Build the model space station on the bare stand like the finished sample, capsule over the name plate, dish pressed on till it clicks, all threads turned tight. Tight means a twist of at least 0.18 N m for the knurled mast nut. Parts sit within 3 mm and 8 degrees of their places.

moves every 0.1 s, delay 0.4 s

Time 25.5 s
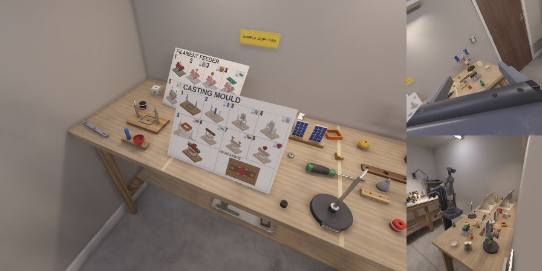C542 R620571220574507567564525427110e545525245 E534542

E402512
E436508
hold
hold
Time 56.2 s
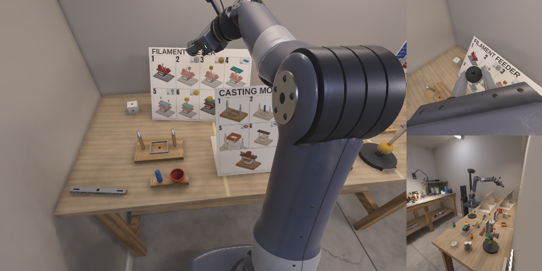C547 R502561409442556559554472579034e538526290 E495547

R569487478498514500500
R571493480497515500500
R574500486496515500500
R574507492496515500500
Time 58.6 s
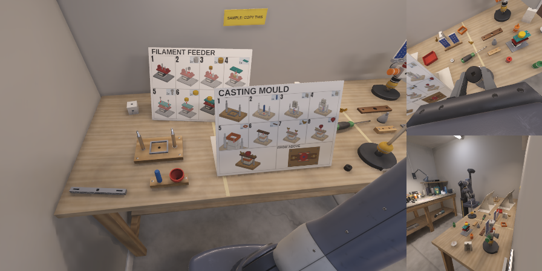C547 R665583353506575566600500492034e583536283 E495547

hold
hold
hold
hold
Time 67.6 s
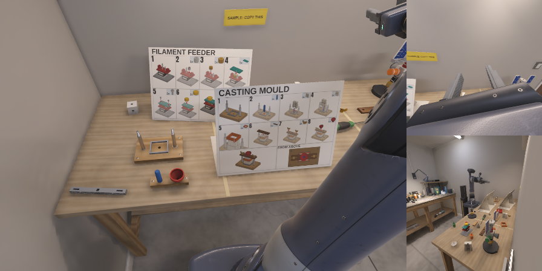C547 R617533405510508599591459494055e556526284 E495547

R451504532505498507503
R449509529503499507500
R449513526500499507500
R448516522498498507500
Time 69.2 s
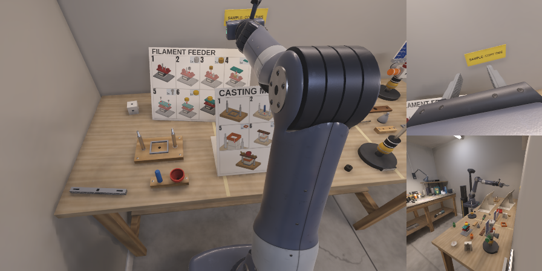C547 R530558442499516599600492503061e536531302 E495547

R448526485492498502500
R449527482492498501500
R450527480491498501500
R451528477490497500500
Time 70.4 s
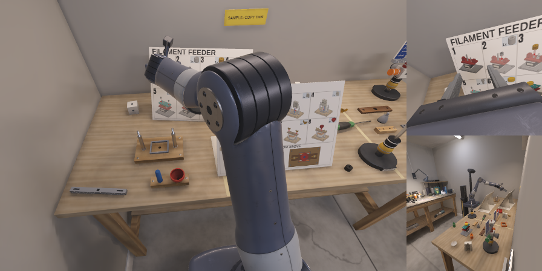C547 R468592421490550586599498513061e515534302 E495547

hold
R503498499
R504498499
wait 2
R484512485496498499500
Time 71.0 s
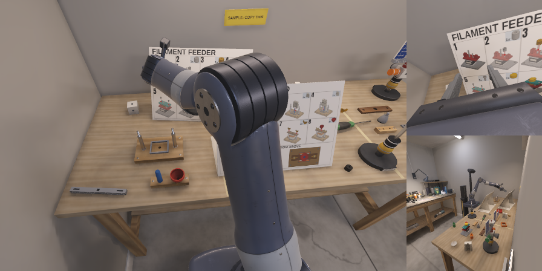C547 R468592421490550586599498513061e515534302 E495547

R466524470491496498503
R457530465488495497500
R458531469488495497500
R458533477490495498500
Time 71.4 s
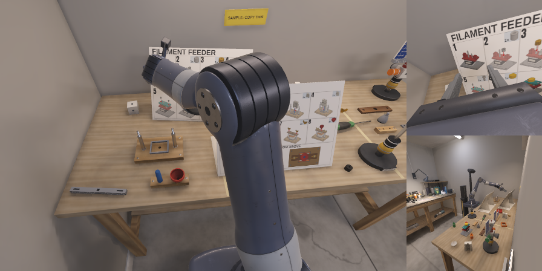C547 R468592420489551586599498513061e514534302 E495547

R457536486491495498500
R460536503494497499500
R464536520497499501500
R471536531
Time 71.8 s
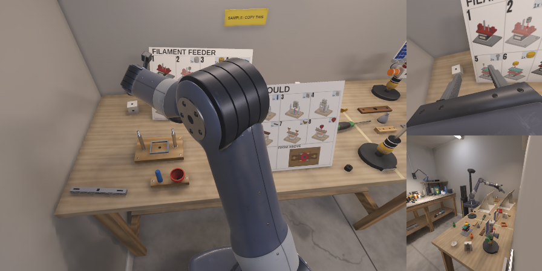C547 R449606407486565575598497521064e505538302 E495547

R478533534501500502500
R486527529502501502500
R492520520
R496512513
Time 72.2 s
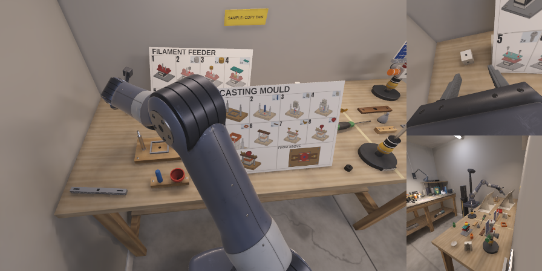C547 R432622411484570569597498524064e493552313 E495547

R498507508501500501500
hold
hold
hold
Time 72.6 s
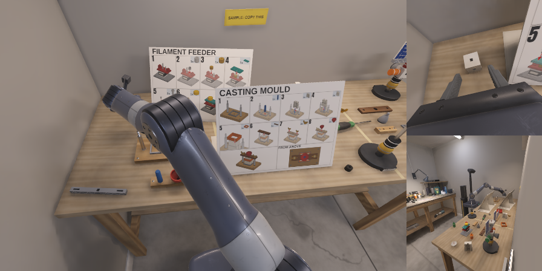C547 R426633422484569570597499523064e487565321 E495547

hold
hold
R498506507
R496512515501501500500
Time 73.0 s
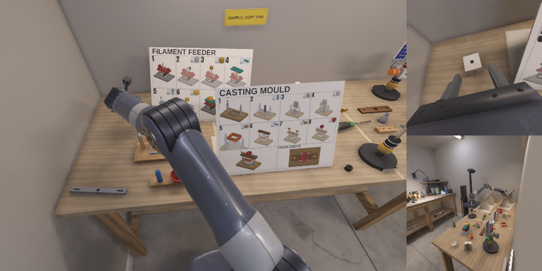C547 R426634423484569571597499523064e487566321 E495547

R496517518
R497515517
R498513514
R498509510500500501500
hold
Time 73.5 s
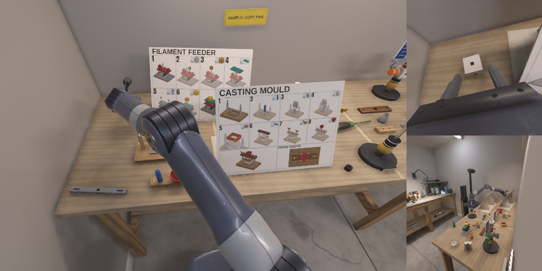C547 R424638428484568571598499522064e485574325 E495547

R501500501
R501499499
R501500499500500500460
R501499499500500500460
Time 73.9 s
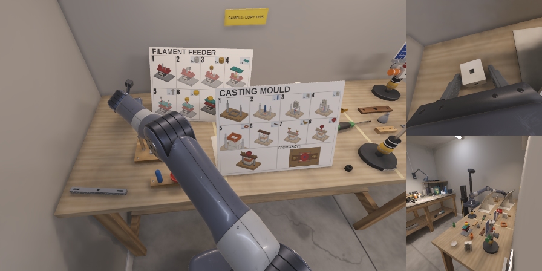C547 R423644433484568571598500522064e484581328 E495547

R501499499500500500460
R501499499500500500460
R501499499500500500460
R501499499500500500490
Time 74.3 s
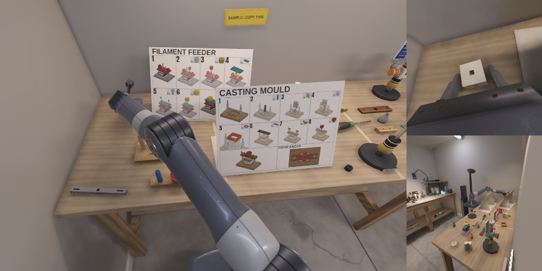C547 R423644434484568571598500522058e484582328 E495547

R501499499500500500490
R501499499500500500490
hold
hold
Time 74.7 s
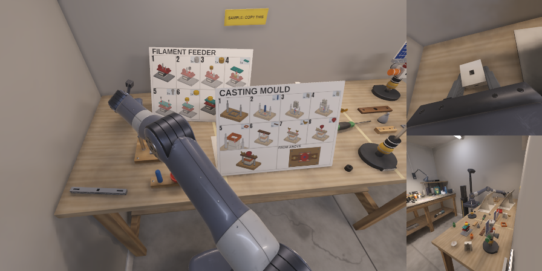C547 R423644434484568571598500522044e483582328 E495547

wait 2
R502486499
R504472496
R513458486499500499500
R524452475497501498500
R534451467497501498500
R540456463496502497500
R548460466496504497500
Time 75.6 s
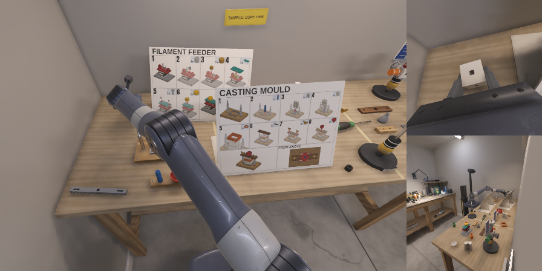C547 R427631430485569570598499522044e486573325 E495547

R555465474497506498500
R562470489499509499500
R567475503500511499500
R568480515501513500500
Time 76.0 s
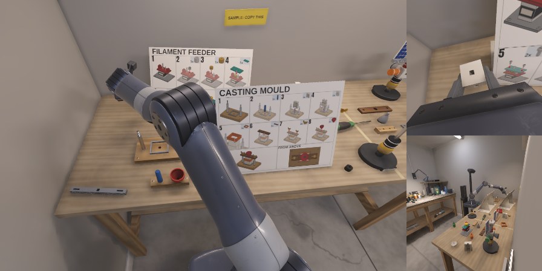C547 R441615417489573568598497519044e498549313 E495547

R568482522502515501500
R568482523502515501500
R569482521502514501500
R569483517503515501500
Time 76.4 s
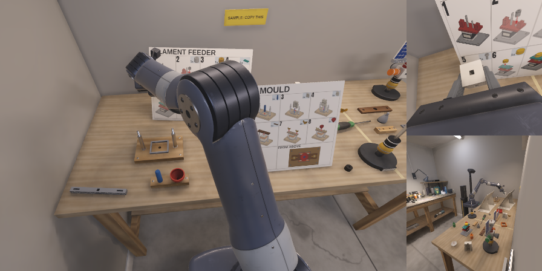C547 R469604416500573569600496504044e511538307 E495547

R569483513503515501500
R570482509503514500500
R571482507503515500500
R571482503503515500500
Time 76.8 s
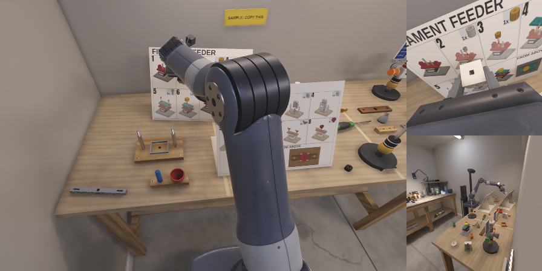C547 R502597426516571569598499479044e520536309 E495547

R571482500503515500500
R572482496503515500500
R570483493503515500500
R570483489503515500500
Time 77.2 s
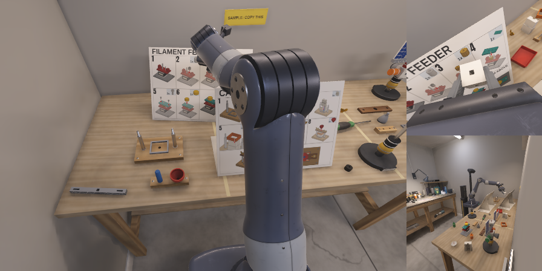C547 R528590429528568567592500461044e528534308 E495547

R570483486503515500500
R569483483503515500500
R568482480504515500500
R567482476504515499500
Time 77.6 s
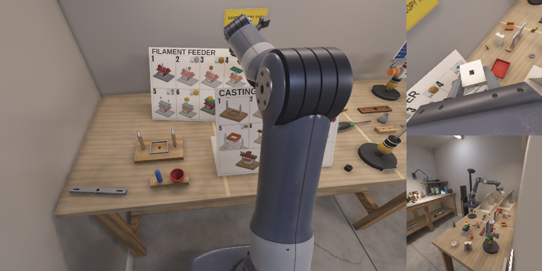C547 R559583426542566562581503442044e536533306 E495547

R566483472503515499500
R564483469503515499500
R562483467503515499500
R560483463503515499500
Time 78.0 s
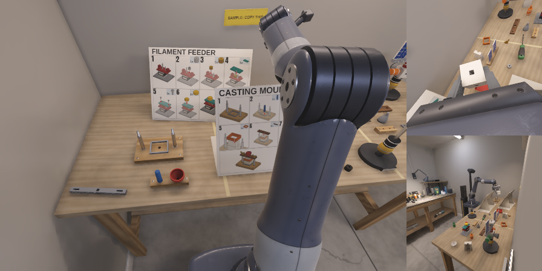C547 R592575416557562554564507424044e543531302 E495547

R558483460503515499500
R557488456502515499500
R554497453500515500500
R550510449497515501500
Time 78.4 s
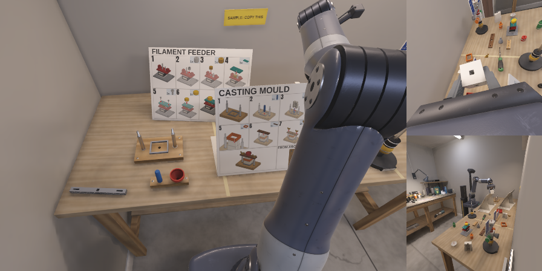C547 R615569403567560544549510413044e549529298 E495547

R542521449495513502500
R534531451494511504500
R525534456493509505500
R516529466493507504500
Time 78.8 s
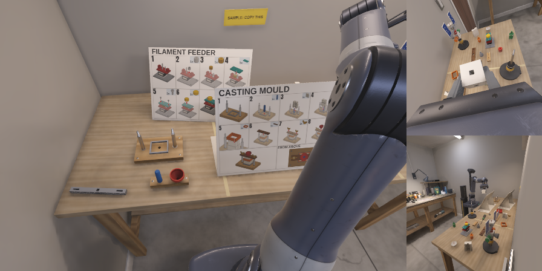C547 R638568383575560529528510405044e554528293 E495547

R509521476495505503500
R505513484497503502500
R503507490
R501503495
